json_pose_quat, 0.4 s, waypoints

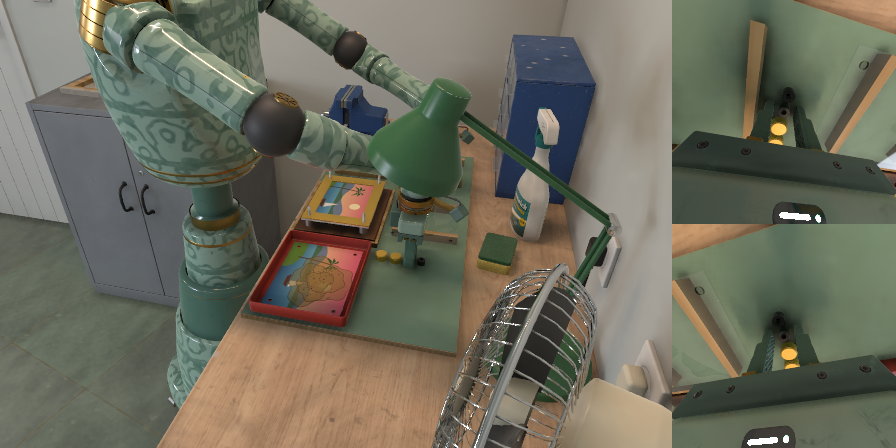R 511 -144 907, -2 1 -100, 0 -100 -1, 28. L 510 155 906, 0 -1 -100, 0 -100 1, 28. Base. Camera 584 -968 1534, -22 80 -56, 97 26 -1
{"right": {"position": [0.511, -0.144, 0.907], "rotation": [0.006, -1.000, -0.001, 0.008], "gripper": 0.028}, "left": {"position": [0.510, 0.155, 0.906], "rotation": [0.004, 1.000, 0.002, 0.001], "gripper": 0.028}, "base": [0.000, 0.000, 0.000]}

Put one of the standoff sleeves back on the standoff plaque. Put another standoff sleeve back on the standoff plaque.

{"right": {"position": [0.511, -0.144, 0.908], "gripper": 0.009}, "left": {"gripper": 0.009}}
